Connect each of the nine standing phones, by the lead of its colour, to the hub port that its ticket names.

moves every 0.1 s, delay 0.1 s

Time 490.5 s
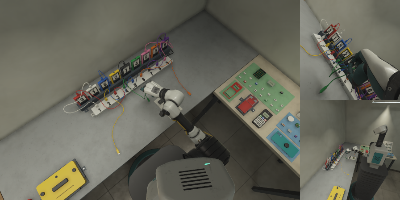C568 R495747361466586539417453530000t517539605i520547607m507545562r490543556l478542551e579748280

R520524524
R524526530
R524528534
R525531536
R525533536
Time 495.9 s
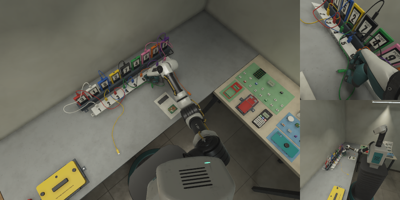C568 R503779394495599487406500535010t518529607i517565608m507543574r490540566l478539560e555732319

R503508490
R504511487
R504512487
R503511489
R502509491
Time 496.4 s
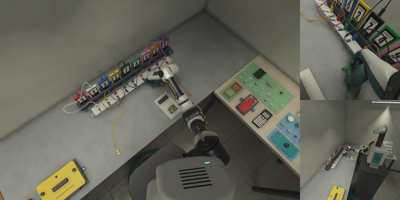C568 R505784389495599487406500535010t518529607i517565608m507543574r490540566l478539560e558735315

R501506494
R500503497
R500501498
hold
hold
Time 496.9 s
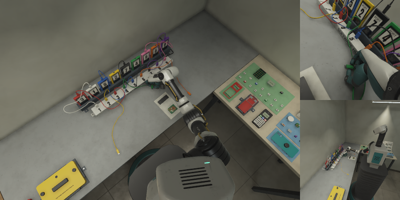C568 R505787387495599487406500535010t518529607i517565608m507543574r490540566l478539560e559736313

hold
hold
hold
R501498499
hold
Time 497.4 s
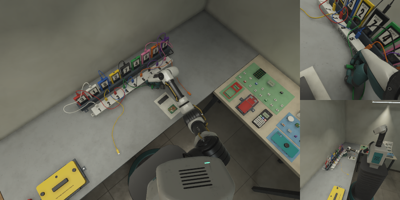C568 R505787387495599487406500535010t518529607i517565608m507543574r490540566l478539560e559736313

hold
hold
Rt500505500i501495500
hold
Ri501495500
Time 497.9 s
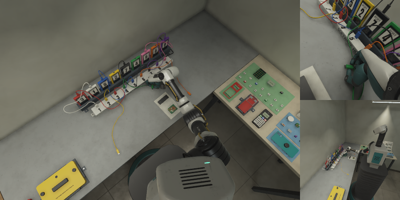C568 R506787387495599487406500535007t518531607i518563608m507543574r490540566l478539560e560736313

Ri500495500
Rt500498499i500498499
Rt500501498i500496498m500500499r500500499l500500499
Rt500505497i501494497m500500497r500500497l501500497
Rt500507497i501493497
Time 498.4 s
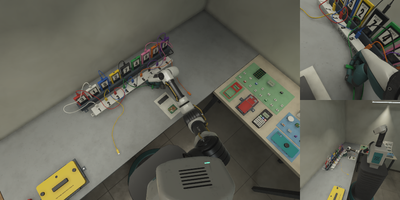C568 R506787387495599487406500535004t517532606i518559608m507543574r490540566l478539559e560736313

Rt501506498m500500497r500500497
Rt501506498m500500497r500500497l501500498
Rm500500497l500500498
Rm500500497r500500497l500500498
R500497498i501494497m500500497r500500497l500500498
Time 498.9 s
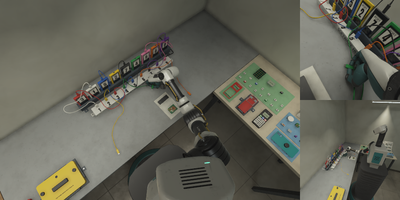C568 R506787387495599487406500535002t518534606i518557607m507543569r490540561l479540555e560736313

R500495498
R500492500t500506497m500500497r500501497l500501498
R499487501
R498483504
R498480507m500501498r499501499l500501498
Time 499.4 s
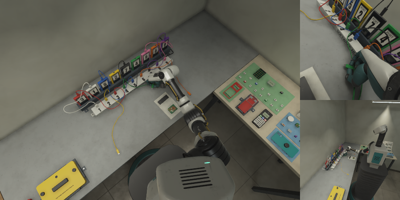C568 R506784388495599487406500535002t518534606i518557607m507543565r490541557l479541553e560736314

R498481509
R498485508
R498490505m500501499r500502499
hold
hold
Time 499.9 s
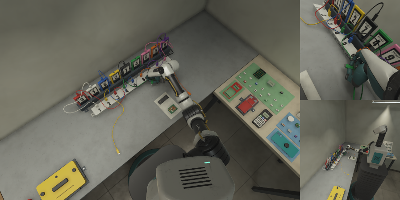C568 R505777392495599487406500535002t518534606i518557607m507545563r490542556l478541551e558733317

hold
R500493493502500502500
R498491486504500505500
R493504476503500506500
R486519467501499506500
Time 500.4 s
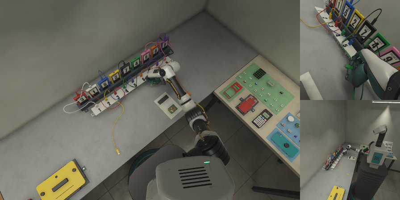C568 R504776389491599491406495535003t518534606i518557607m507545562r490543556l478541551e562734315

R484524462499498504500
R487519462497497502500
R491512469
R495508477499499501500
R498503487
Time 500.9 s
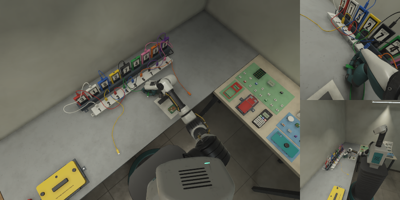C568 R497786372486598488406491532002t518534606i518557607m507545562r490543556l478541551e564743302

hold
R499498499
hold
hold
hold
Rt501505498i501495498
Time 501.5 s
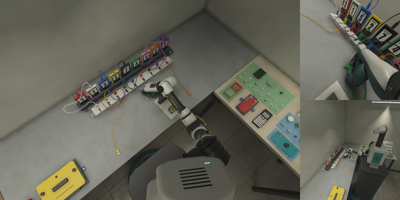C568 R497787370486598488406490532002t518534606i518557607m507545562r490543556l478541551e565744300

Rt500502499i500498499
Rt500499500i500501500
Rt500497500i500503500
Rt500495500i500505500
Rt499492500i499509500m500499505r500498504l500500503
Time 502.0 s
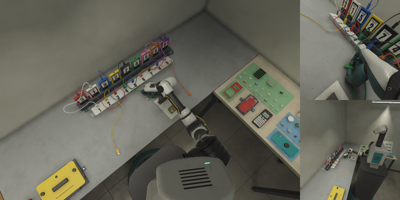C568 R497787370486598488406490532006t518532607i518560608m507545562r490543556l478541551e565744300

Rt500495500i499507500m500498507r500499503l500499503
Rt500498500i499504500m500499508r500498507l501498506
Rt500501500m500500506r500500504l500499503
Rm500500505r500500504
Rr500500502l500500502
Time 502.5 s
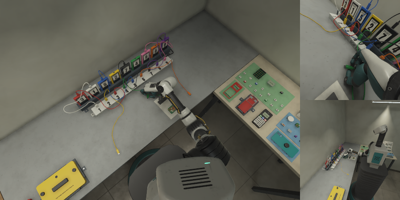C568 R497787370486598488406490532014t517526607i517567608m507544572r490541562l478540556e565744300

R500496499r500500502
R500492499r500500502
R499485499r500500502l501500502
R499479499r500499501
R500475499r500499501
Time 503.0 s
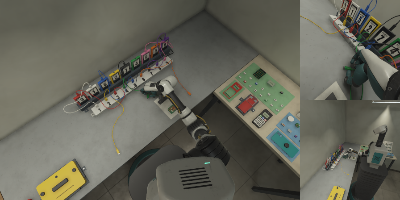C568 R497783370486598488406490532013t517527607i517567608m507543574r490541565l479540559e566744300

R500476499
R500484499
hold
hold
R499499499
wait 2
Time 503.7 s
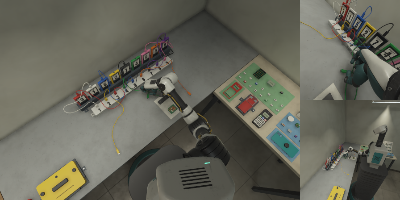C568 R497775370486598488406490532013t517527607i517567608m507543574r490540566l479540559e567742302

R500503499500494497500
R500508499500487494500
R499510499500484493500
R498511498500485494500
R499516498500491496500
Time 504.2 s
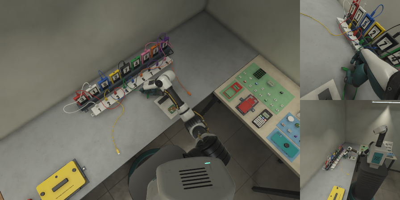C568 R498779370495599486401498515013t517527607i517567608m507543574r490540566l479540559e562741305

R500519498500496498500
R501516499
R500510500
R500504504
R500500508
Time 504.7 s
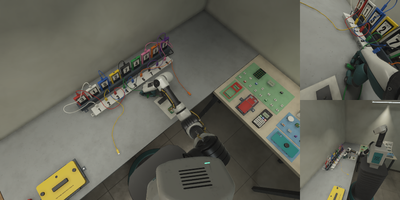C568 R498788370499599485400500509013t517527607i517567608m507543574r490540566l479540559e557741306

R501498513
R501499516
R502498517
R502498516
R501498511
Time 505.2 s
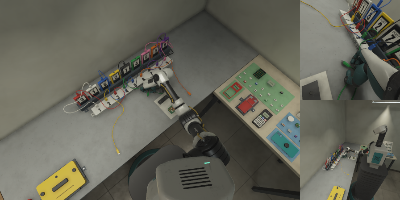C568 R498788378499599485400500509013t517527606i517567608m507543574r490540566l479540559e554738311

R500496505
R500491500
R500485496
R500480495
R500478497
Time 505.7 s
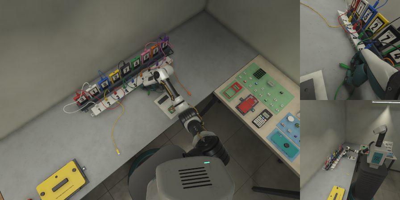C568 R499784380499599486400500509013t517527606i517567608m507543574r490540566l479540559e553736314

R500484499
hold
hold
hold
R500501495t500501500
R500505493501500500500t500503499i500498499r500500499
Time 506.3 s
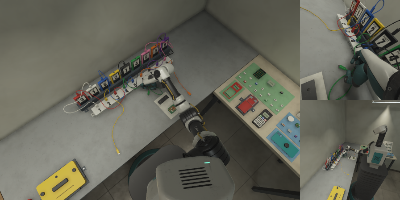C568 R499779380499599486400500509013t517527606i517567608m507543574r490540566l479540559e555736314

R500511493t500502500i500497500r499500500
R500514495t500502499i500498499r500500499
R500513497t500503499i500496499m500500498r500500498l500500498
R500510499t500499500i500499500m499500500r501500500l500499500
R500506500t500501500i500497500m500500499r500500499l500500499
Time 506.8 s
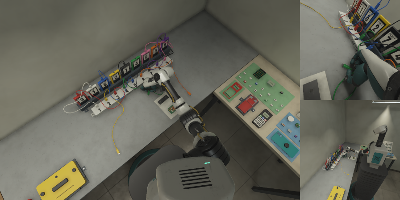C568 R499785378499599486400500509009t518530606i518565607m507543574r490540565l479540559e555737312

R500502500t500499501i500501501m500500502r500500501l500500501
R500500502l500500501
R500499504r500500501
R500499504
R501500503
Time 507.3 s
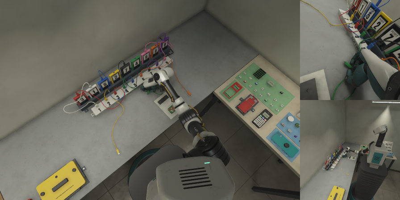C568 R499788379499599486400500509009t517530606i518564608m507543574r490540566l479539559e554737313

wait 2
R500499499
hold
Rt499499500i499500500
Rt499505500i500495500
Rt500505500
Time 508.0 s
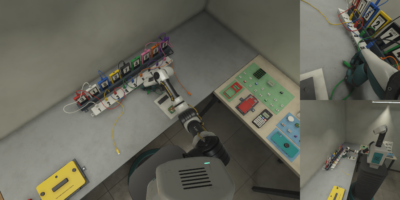C568 R499788380499599486400500510009t518530606i518564607m507543575r490540566l479539560e553736314

Rt500504500
Rt500502500i500495500
Ri500501500
Rt501507496i502491496m500500498r500500499l500500499
Rt502518490i504482489m500500497r500500497l501500497
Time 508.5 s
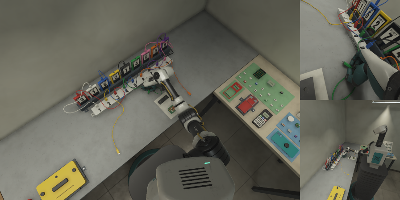C568 R499788380499599486400500510003t517533606i518559608m507543575r490540566l479539560e553736314

Rt503520487i504480486m500500497
Rt502514492i503487492m500500497r500500497
Rt502509496i502491496m500500497r500500497l501501497
Rt501507497i501492497m500500497
Rt501508496i502491496m500500497r500500497
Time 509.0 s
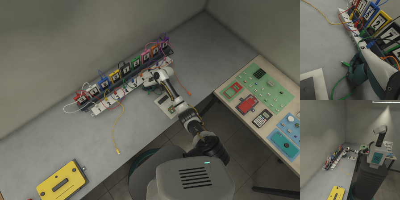C568 R499788380499599486400500509000t518539604i519553605m507543570r490540562l479539556e553736314

R500498499m500500497r500500497l500500498
R500496499
R500492500t501510495i502490495m500500497r500501497l500500498
R500487501
R500483504
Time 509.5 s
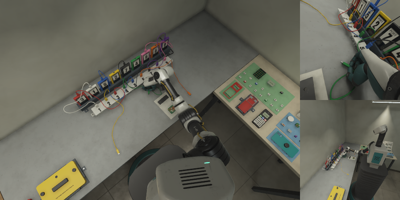C568 R499787380499599486400500509000t517539605i519553607m507543566r491540558l479540553e553736314

R501481507t502511495i502489494m500501498r499501499l500501499
R501482508
R501484508
R500490506t502512493i502489493m500501499r500502499l500501499
R500494503
